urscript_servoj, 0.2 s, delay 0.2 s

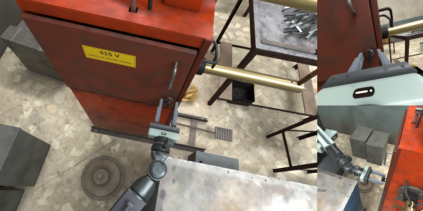R joints 29 149 91 -29 -92, 890 -329 801, 100 -1 0, -1 -100 2, 50. Torso joints 300. Camera 560 -268 1521, 40 -3 -92, 17 -98 11
servoj([0.5109, 0.149, 1.5799, -0.5053, -1.5990])
rq_move(140)
set_torso([0.300])

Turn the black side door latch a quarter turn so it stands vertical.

servoj([0.5161, 0.143, 1.5835, -0.5105, -1.6102])
